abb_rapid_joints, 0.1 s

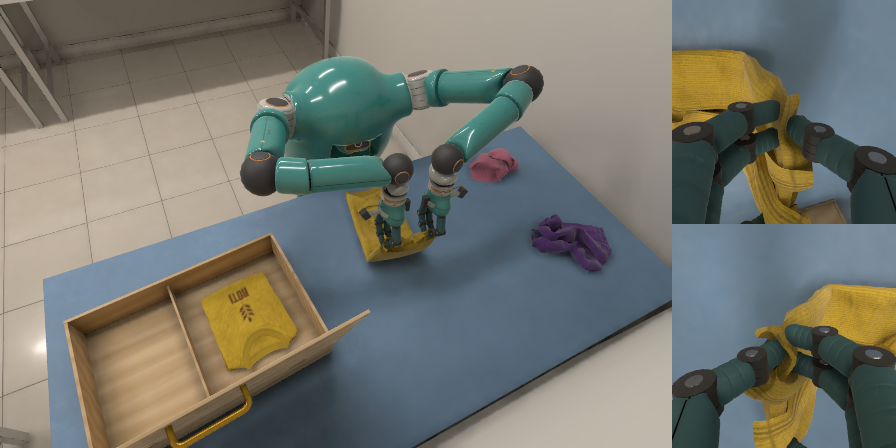R joints 130 52 -81 105 -82 88 82, 497 -46 171, 20 -1 -98, -98 1 -20, 0, tips 0 -7 143, 12 8 145, -12 9 145. L joints 147 58 -104 107 -72 71 71, 504 77 173, 20 -1 -98, 98 -4 20, 1, tips 0 10 143, 12 -9 145, -12 -8 145. Torso joints 384. Base. Camera 952 -408 1030, -52 24 -82, 34 94 5
T_ROB_R: MoveAbsJ [130.4,52.1,-80.7,104.7,-81.8,87.6,81.9], vmax, fine, tool0;
T_ROB_R: g_MoveTo 0.0;
T_ROB_R: Set_thumb [0.0,-7.2,142.8];
T_ROB_R: Set_index [11.5,8.0,144.5];
T_ROB_R: Set_middle [-11.5,9.2,144.9];
T_ROB_L: MoveAbsJ [146.7,57.6,-104.2,106.9,-71.5,70.9,71.2], vmax, fine, tool0;
T_ROB_L: g_MoveTo 1.5;
T_ROB_L: Set_thumb [0.0,9.7,143.2];
T_ROB_L: Set_index [11.5,-9.3,144.7];
T_ROB_L: Set_middle [-11.5,-8.3,144.8];
Set_torso [383.5];
Set_base [0.0,0.0,0.0];

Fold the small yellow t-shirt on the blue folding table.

T_ROB_R: MoveAbsJ [131.3,52.4,-80.9,105.8,-81.0,87.7,82.8], vmax, fine, tool0;
T_ROB_R: Set_thumb [0.0,15.1,129.6];
T_ROB_R: Set_index [11.5,-9.2,135.7];
T_ROB_R: Set_middle [-11.5,-10.4,135.0];
T_ROB_L: MoveAbsJ [147.3,58.3,-103.8,108.3,-71.2,71.2,72.0], vmax, fine, tool0;
T_ROB_L: g_MoveTo 0.0;
T_ROB_L: Set_thumb [0.0,-14.5,128.9];
T_ROB_L: Set_index [11.5,9.3,135.7];
T_ROB_L: Set_middle [-11.5,10.2,135.8];
Set_base [0.1,0.0,0.0];
